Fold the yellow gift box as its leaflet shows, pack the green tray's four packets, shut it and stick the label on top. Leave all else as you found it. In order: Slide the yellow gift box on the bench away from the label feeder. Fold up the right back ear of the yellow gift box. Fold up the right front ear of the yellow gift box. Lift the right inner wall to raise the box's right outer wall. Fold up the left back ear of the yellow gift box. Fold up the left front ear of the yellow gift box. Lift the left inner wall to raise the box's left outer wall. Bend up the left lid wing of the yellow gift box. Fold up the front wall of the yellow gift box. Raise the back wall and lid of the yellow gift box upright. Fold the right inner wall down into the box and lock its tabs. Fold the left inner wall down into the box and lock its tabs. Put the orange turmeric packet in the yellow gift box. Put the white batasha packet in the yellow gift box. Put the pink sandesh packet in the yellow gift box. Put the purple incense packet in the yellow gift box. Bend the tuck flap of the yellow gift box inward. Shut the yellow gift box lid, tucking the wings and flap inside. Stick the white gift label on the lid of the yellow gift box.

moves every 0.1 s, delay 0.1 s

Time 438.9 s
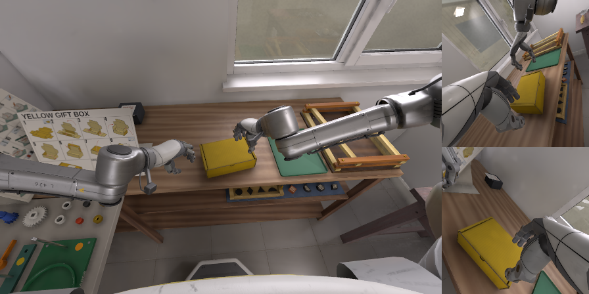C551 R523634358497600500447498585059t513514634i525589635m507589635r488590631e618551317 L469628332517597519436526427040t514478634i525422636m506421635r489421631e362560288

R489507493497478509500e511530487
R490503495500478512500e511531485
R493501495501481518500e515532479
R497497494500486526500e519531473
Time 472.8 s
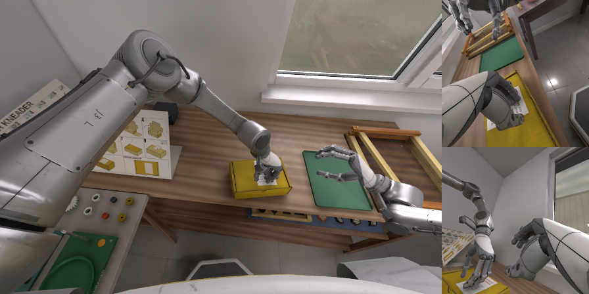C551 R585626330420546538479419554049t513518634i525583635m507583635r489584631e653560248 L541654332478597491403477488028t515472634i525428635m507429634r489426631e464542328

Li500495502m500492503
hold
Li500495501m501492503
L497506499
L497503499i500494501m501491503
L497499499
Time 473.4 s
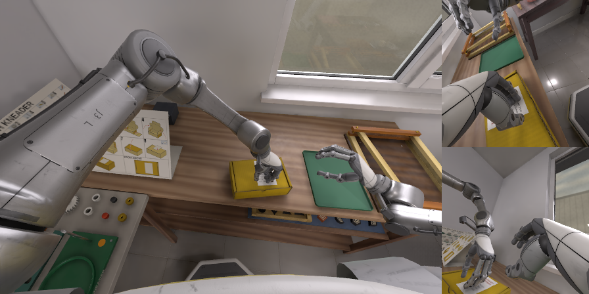C551 R585626329420546538479419554049t513518634i525583635m507583635r489584631e654559247 L541654332478597491403477488028t515472634i525428635m507428635r489425632e464542328

L497494499m500491503
L499489499m500492503r500501500
L500488500i500502499
L500490502i500504499m500505498
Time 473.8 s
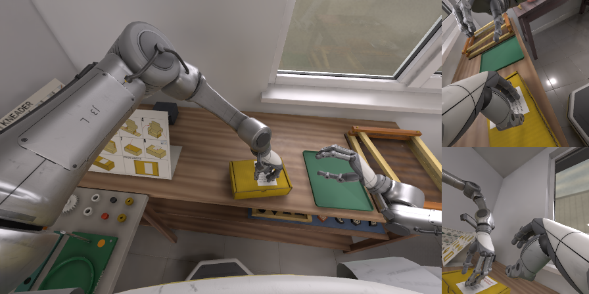C551 R585626329420546538479419554049t513518634i525583635m507583635r489584631e653559247 L541651331477597490404476488035t515472634i525422636m507419638r489426632e464539327

L501494505m500507497
L503497509
L504499512m500503499
L505499516
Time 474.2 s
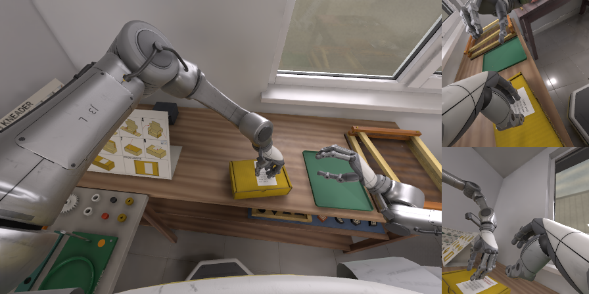C551 R585626329420546538479419554049t513518634i525583635m507583635r489584631e653559247 L542649335477597490404476488030t515472634i525426635m507425635r489426632e463539328

L506499518
L507499518
L505499514
L503500509
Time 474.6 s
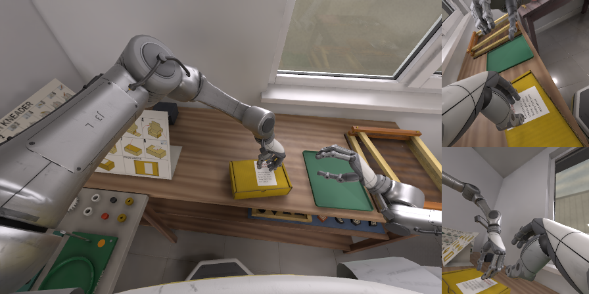C551 R585626329420546538479419554049t513518634i525583635m507583635r489584631e653559247 L545649343477597490404475488030t515472634i525426635m507426635r489426632e464544328

L502503506
L501505504
L500508501
L499510500
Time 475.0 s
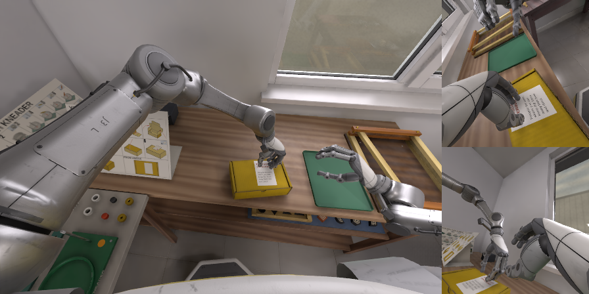C551 R585626329420546538479419554049t513518634i525583635m507583635r489584631e653559247 L546651346477597490404476488030t515472634i525426635m507426635r489426632e465548327

L499510499
L499509499
Lr500499500
L497505498m500497502
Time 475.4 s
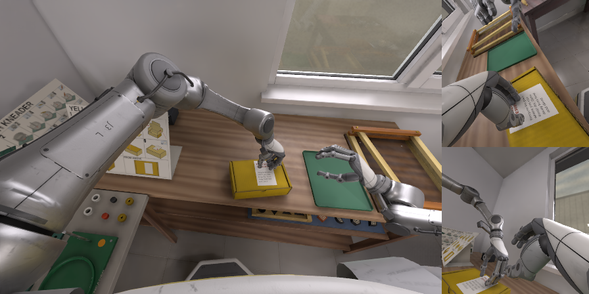C551 R585626329420546538479419554049t513518634i525583635m507583635r489584631e653559247 L547654347478597491404476488027t515472634i525428635m507429634r489428631e465552328

L497501499m500496502r500497500
L497494499i500497501m500495502
L497482498m499495502r500498500
L496471498500499500500t500501500
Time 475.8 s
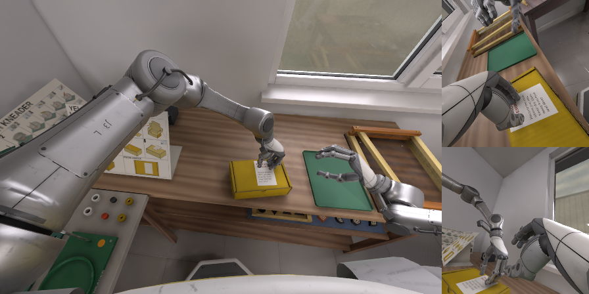C551 R585626329420546537479419555049t513518634i525583635m507583635r489584631e653559247 L546650346477597490404476488031t515472634i525426636m506425636r489425631e465548327

L490471497500499498500m500501500
L483478495500499497500t500502500i500498500m501500499r500499500
L475484495501498496500
L468486495501497494500t500502500m500498500r500498500
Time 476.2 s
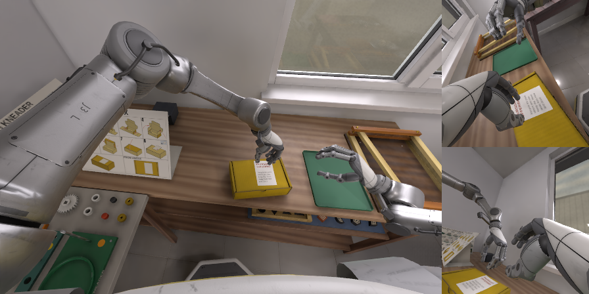C551 R585626329420546538479419554049t513518634i525583635m507583635r489584631e653559247 L541641345480598491403479486033t515474634i525424636m507425635r489424631e459540329

L458485493501496493500t499503500i500498500m500497500r500497500e449487503
L451483492501496492500e439487500
L449482491501496491500t499505500i500496500m500496500r500496500
L448482490501495491500t500502500i500498500m500499500r500499500
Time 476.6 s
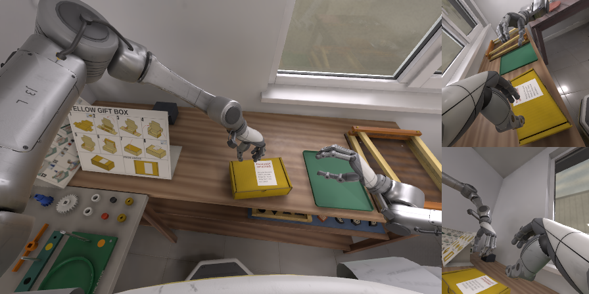C551 R585626329420546537479419554049t513518634i525583635m507583635r489584631e654559247 L523634343493599493402491480038t514476634i525422636m507422635r489421631e438531329

L449483491501495491500t499504500i500496500m500496500r500496500
L456485492501496493500t499504500i500496500m500496500r500496500
L474492495500498496500
L492498498
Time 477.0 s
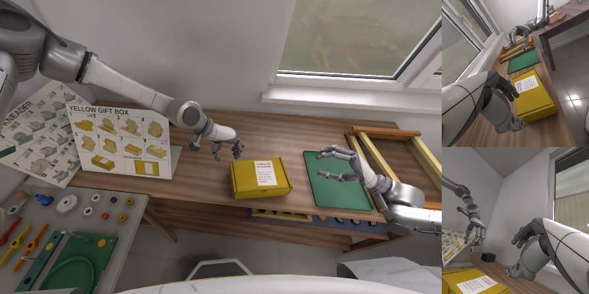C551 R586626329420546538478419554049t513518634i525583635m507583635r489584631e654559247 L504628340506600495404504474049t513482634i525417636m507417635r488416631e409528324

hold
hold
hold
hold
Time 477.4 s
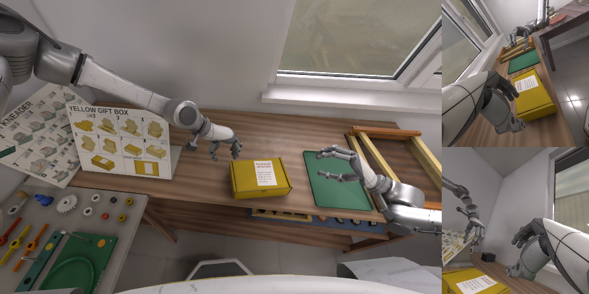C551 R585626329420546537479419554049t513518634i525583635m507583635r489584631e653559247 L504628340505600494404504474050t513482634i525416636m507416635r488416631e408528323

L497499498
L496500499
L497500499
hold
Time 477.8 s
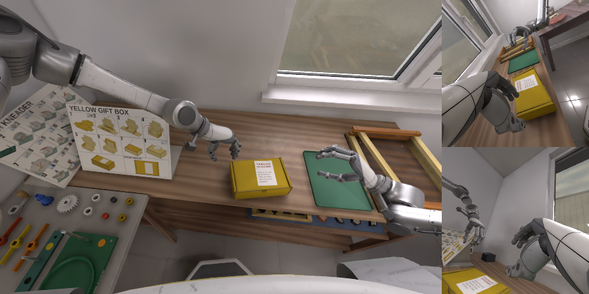C551 R585626329420546538479419554049t513518634i525583635m507583635r489584631e654559247 L503628340505600494404504474050t513482634i525416636m507416635r488416631e408528323

hold
hold
hold
hold
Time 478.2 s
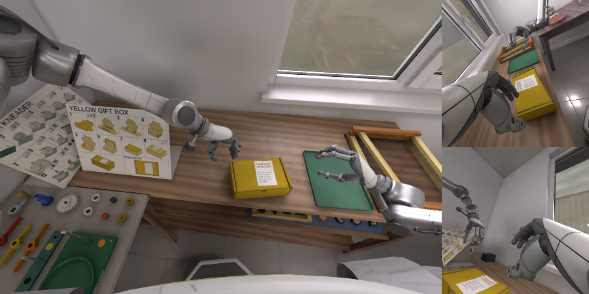C551 R585626329420546538479419554049t513518634i525583635m507583635r489584631e654559247 L503628340505600494404504474050t513482634i525416636m507416635r488416631e408528323

hold
hold
hold
hold
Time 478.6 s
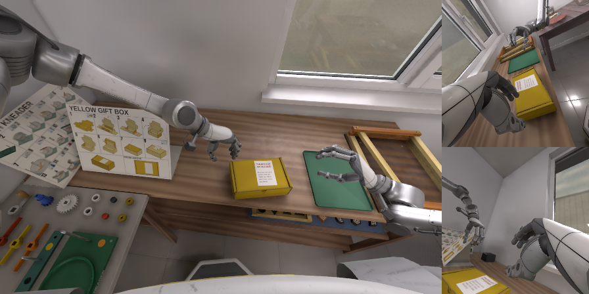C551 R585626329420546538479419554049t513518634i525583635m507583635r489584631e654559247 L503628340505600494404504474050t513482634i525416636m507416635r488416631e408528323

done
